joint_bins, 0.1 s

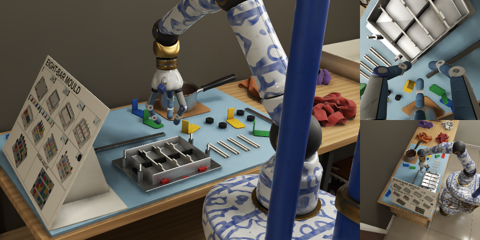R joints -21 27 -21 100 10 60 -21, 497 39 105, -9 0 -100, 95 29 -8, 42, tips 0 -29 147, 25 15 146, -25 15 147. Torso joints 446. Base. Camera -595 789 701, 74 -53 -41, -57 -82 4

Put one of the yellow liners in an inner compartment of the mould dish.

138 128 135 126 123 127 91 76 128 128 128 128 128 128 128 128 128 128 128 128 128
